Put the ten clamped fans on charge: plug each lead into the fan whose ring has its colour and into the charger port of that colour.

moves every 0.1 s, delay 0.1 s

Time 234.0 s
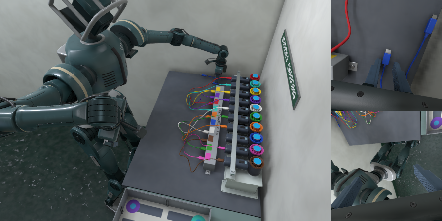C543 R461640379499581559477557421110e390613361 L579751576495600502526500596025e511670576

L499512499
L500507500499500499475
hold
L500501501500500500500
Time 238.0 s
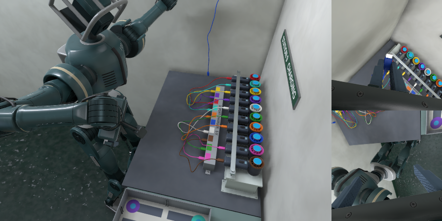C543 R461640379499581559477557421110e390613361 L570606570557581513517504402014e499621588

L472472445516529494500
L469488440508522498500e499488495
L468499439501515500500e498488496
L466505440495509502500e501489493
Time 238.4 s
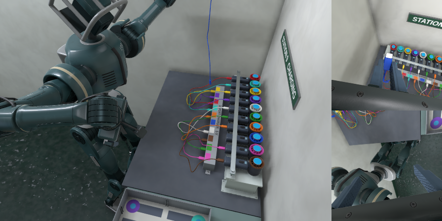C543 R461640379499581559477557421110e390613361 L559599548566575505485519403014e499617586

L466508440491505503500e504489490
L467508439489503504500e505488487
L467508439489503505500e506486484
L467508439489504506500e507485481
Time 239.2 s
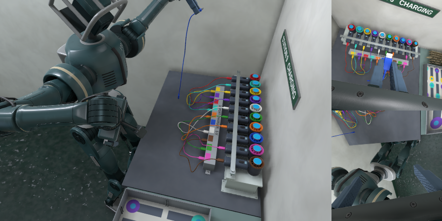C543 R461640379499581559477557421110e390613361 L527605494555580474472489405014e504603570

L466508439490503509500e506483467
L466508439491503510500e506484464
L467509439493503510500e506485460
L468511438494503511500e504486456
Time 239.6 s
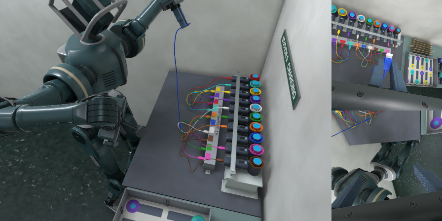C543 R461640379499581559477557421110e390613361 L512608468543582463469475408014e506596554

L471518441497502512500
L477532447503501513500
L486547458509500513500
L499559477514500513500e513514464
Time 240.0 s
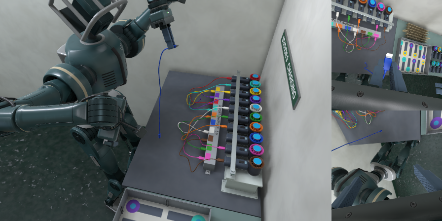C543 R460640379499581559477557421110e390613361 L501621446527590467472474408014e508594533

L511565495517500513500e517521476
L519565509517500512500e520526487
L522564516516500510500e520529495
L523563519512500508500e519530503
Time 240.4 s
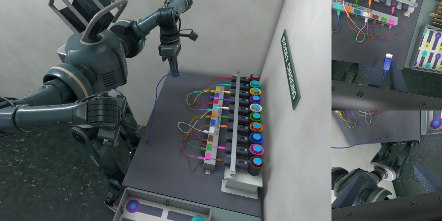C543 R461640379499581559477557421110e390613361 L508650447510599491475494403014e516605526

L523562520508500506500e518530509
L523562520504499503500e516530514
L523562519e514530517
L523561519500500500500e512531519
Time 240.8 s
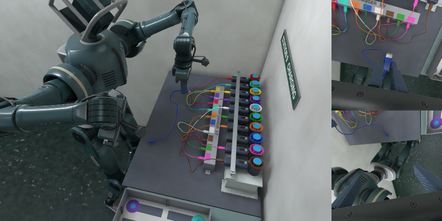C543 R461640379499581559477557421110e390613361 L518677456505600499476500403014e523618531

L523561519e510531518
L523562520e508531515
L522559519e506529514
L521555517e504526511
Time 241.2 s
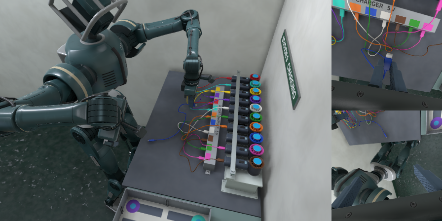C543 R461640379499581559477557421110e390613361 L528704464504600499475500403014e527632538

L518547515
L513532511
L507518506
L503507502
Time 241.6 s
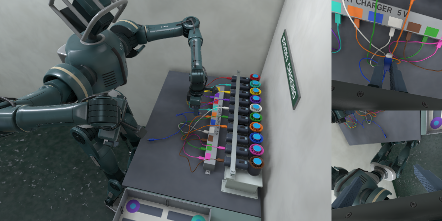C543 R461640379499581559477557421110e390613361 L534719469505600498475500403014e528639541

hold
L500500500
hold
hold
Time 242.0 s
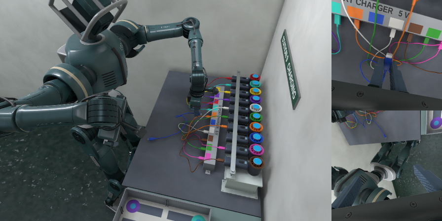C543 R461640379499581559477557421110e390613361 L534720469505600498475500403014e528639541

hold
L499500499
hold
hold
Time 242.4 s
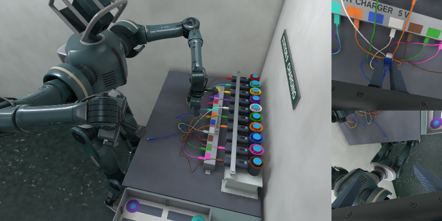C543 R461640379499581559477557421110e390613361 L534720469505600499475500403014e528639541

hold
L502504500
L506510500
L511520501
L515528501
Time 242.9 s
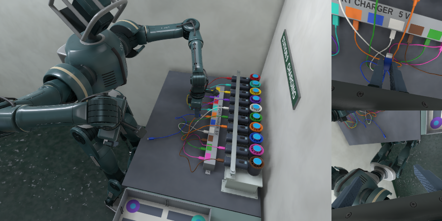C543 R461640379499581559477557421110e390613361 L535723469505600499475500403014e528641540

L516535501
L516538502e501518490
L513537507
L509532511
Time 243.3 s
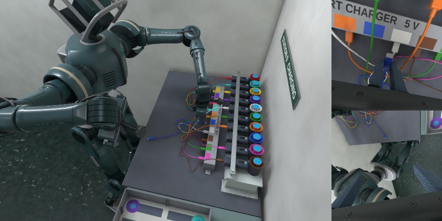C543 R461640379499581559477557421110e390613361 L543740470504600499475500403014e528650537

L508523516
L507515517
L505508514
L503504509
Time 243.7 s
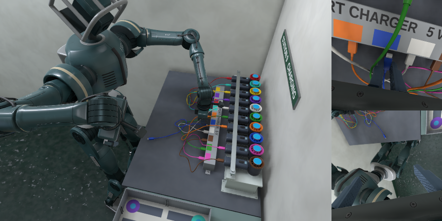C543 R461640379499581559477557421110e390613361 L545748476505600498475500403014e528654540

L501502504
hold
hold
hold
L504499500
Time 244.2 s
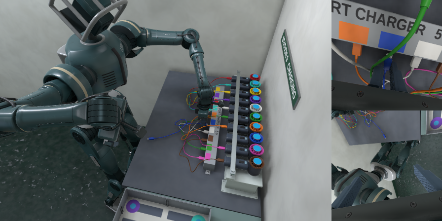C543 R461640379499581559477557421110e390613361 L546748478505600498475500403014e528654541

L507499501
L507500500
L505500499
L505500499
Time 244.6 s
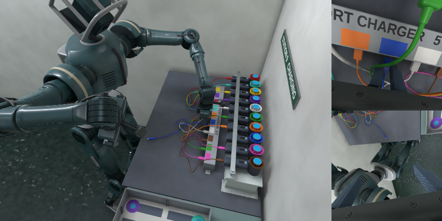C543 R461640379499581559477557421110e390613361 L549748478505600498475500403014e528655541

L507500499500500499500
L509500498
L512500497500500498500
L513500497
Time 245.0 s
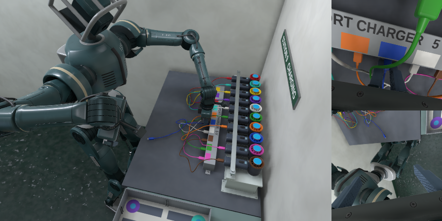C543 R460640379499581559477557421110e390613361 L550748477504600499475500403014e528655540

L512500497499500497500
hold
hold
hold
L506500498499499499500
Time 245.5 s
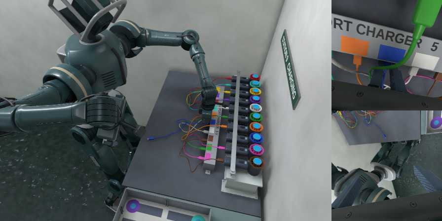C543 R460640379499581559477557421110e390613361 L551748477505600499475501403014e528656539

L501500499e500496501
L500500500
L500500500500500500500
hold
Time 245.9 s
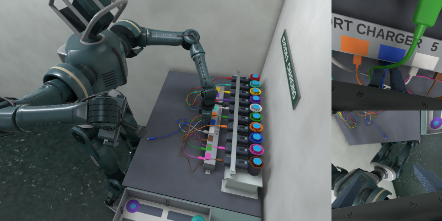C543 R461640379499581559477557421110e390613361 L551748477505600499475500403014e528655540

hold
L501500499500500500510
L501500500500500500507
L500500500
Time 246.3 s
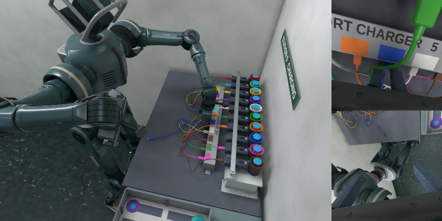C543 R461640379499581559477557421110e390613361 L551748477504600499475500403024e528655539

hold
L500499500
L498494500
L496488501500501499500
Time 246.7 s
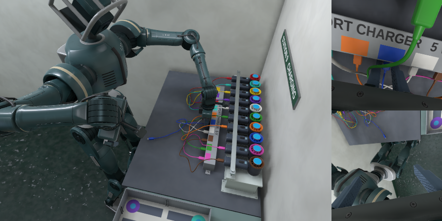C543 R461640379499581559477557421110e390613361 L551748477504600499475500403021e528655539

L493477501500505499500
L490467501499512499503
L487461500499523498500e499477517
L485462497499533497500e497476515
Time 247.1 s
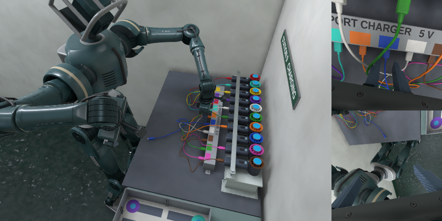C543 R461640379499581559477557421110e390612361 L546734478506600497457500410024e528647546

L479471490498540496500e498484509
L472482485497543496500e498490506
L466495483496543497500
L461507485497543498500
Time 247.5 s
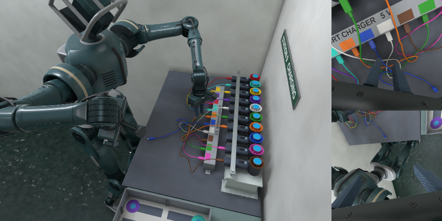C543 R460640379499580559477557421110e390613361 L535726472507599488412500452024e527642549

L459510486496543499500
L457511487495543499500e502506495
Re499498499 L457512488495543500500e502505492
L457512489495543501500e502507489
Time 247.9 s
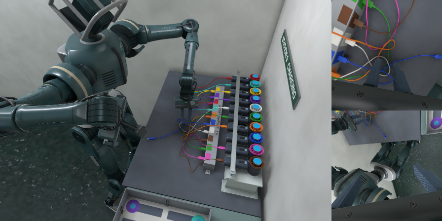C543 R461640379499581559477557421110e390612360 L516730467497598479401500515024e528644546

L457513491496543502500e503509487
L459511491496543502500
L458512492496544503500
L459511491497544503500
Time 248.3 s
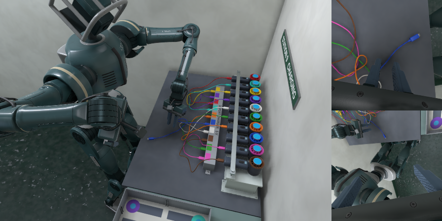C543 R461640379499581559477557421110e390613361 L498735463480596481431500572024e528649539

L460513491498542503500
L462515492498539504500e499514467
L467517494498531504500e497514469
L475517495499521502500
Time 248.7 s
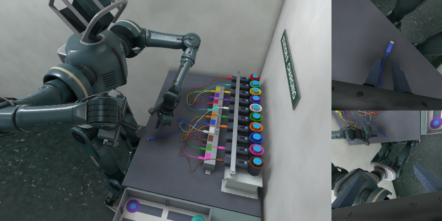C543 R461640379499581559477557421110e390613361 L481742460466594493480500598024e528655525

L486515497500510501500
L495511499
L499506500
hold
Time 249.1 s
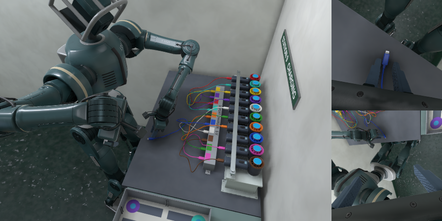C543 R461640379499581559477557421110e390613361 L477747459465594497489500599024e527659521

hold
L498506499
L496512498
L496515498500501500500
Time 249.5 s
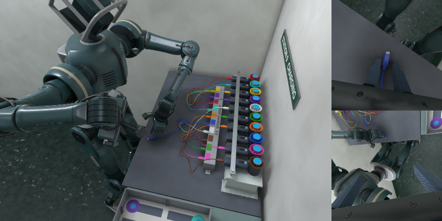C543 R461640379499581559477557421110e390613361 L476749459465594496489500599024e526661520

L497515499
L498512500
L499507500500500499476
hold
